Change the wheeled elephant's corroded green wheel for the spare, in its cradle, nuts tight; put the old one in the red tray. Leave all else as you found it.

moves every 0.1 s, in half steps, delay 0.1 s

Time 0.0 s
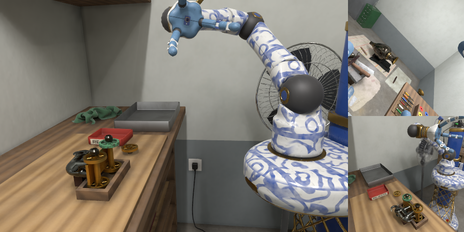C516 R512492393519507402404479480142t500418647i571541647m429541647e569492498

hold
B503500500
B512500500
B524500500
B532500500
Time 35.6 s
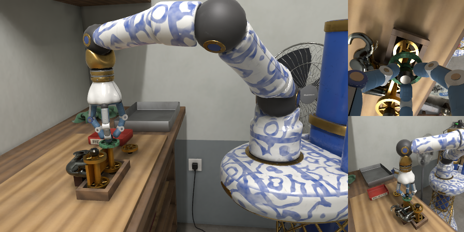C516 R453561421500600500591500459022t500482647i517510646m483510647e520496375

Rt500500499i496498501m499500500
Rt500504498i497498499m504497498
Rt500508495i492495495m511493494
Rt500511495i490494493m513492493
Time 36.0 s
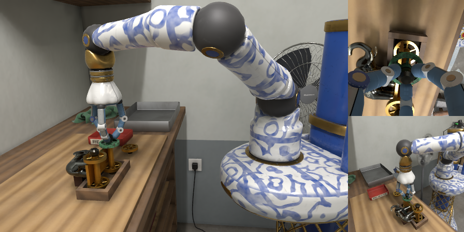C516 R453561421500600500586500449018t500484647i515508647m484509647e520497375

R500500500500492500500i490495494m512493494
R502498501500454500500
R500498500500412500500i490495495m512493494
R501498498500390500500t500510495i489494494m513492493e511468518
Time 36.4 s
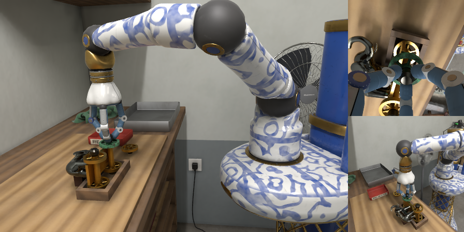C516 R453561421500600500595500469016t500485646i514508646m485508646e520496375

R503498500500388500500t500512495i488493493m515491492
R503498500500388500500t500513494i486492492m516491491
R502498501499386502500
R502498501499386502500e511466528
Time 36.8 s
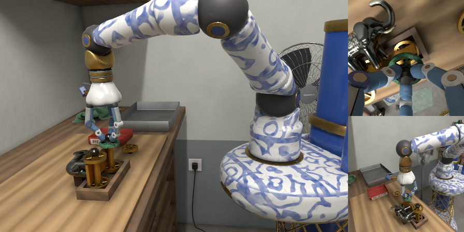C516 R453561421500600500587500549015t500485646i514507645m486508646e522489380

R502496501500386500500
R502498501500386500500
R502498501500384500500
R502498501499386502500e509474532
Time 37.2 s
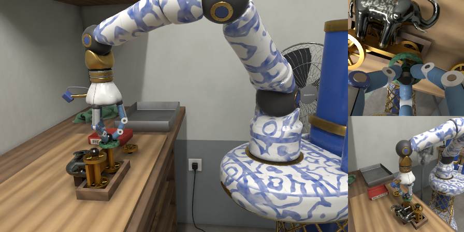C516 R453561421500600500522500598015t500485646i514507645m486508646e524482387

R502498501499388502500
R502498501500388500500
R502498501500388500500
R500498503499388502500
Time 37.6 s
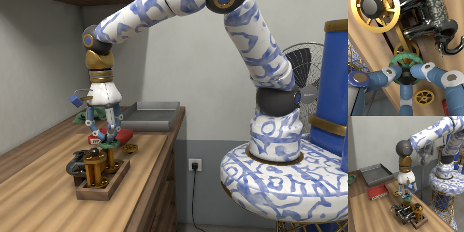C516 R453561421500600500443500582015t500485646i514507645m486508646e526477394

R500498503499386502500e504484531
R500498503499384502500
R500498503500386500500
R499498502500388500500
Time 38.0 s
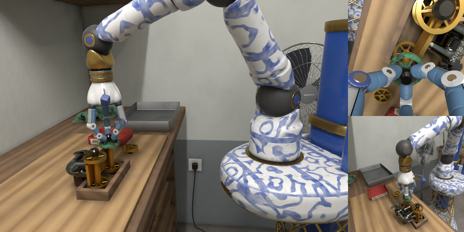C516 R453561421500600500401500512015t500485646i514507646m486509646e527473401

R499498502499388502500
R499498502499388502500e502492524
R500498500499388502500i485494492m515490491
R498498499499386502500
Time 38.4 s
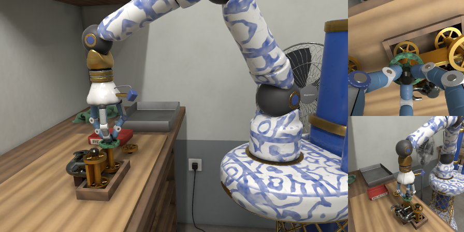C516 R453561421500600500424500435015t500486646i514507646m486509646e527471407

R498498499497386500500
R498498499500386500500
R498498499499386502500e501496516
R498498499499386502500
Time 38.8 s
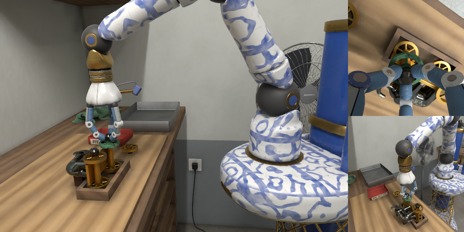C516 R453561421500600501497501400015t500485646i513508646m486508646e527469413

R500498497499386502500
R500498497497386500500
R501500498497386500500
R501500498499386502500
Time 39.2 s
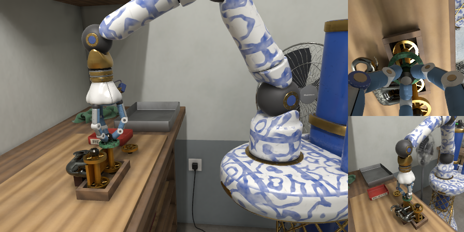C516 R452561421500600500572500430015t500485646i513508645m486508646e527468417

R501498498499394502500
R501496498500432500500
R501494498500474500500
R501492498
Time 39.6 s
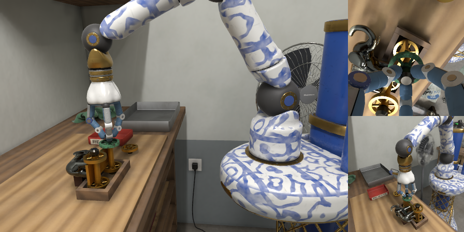C516 R452560421500600501599500484015t500486646i513508645m486508646e527468421

R501490498
hold
hold
hold
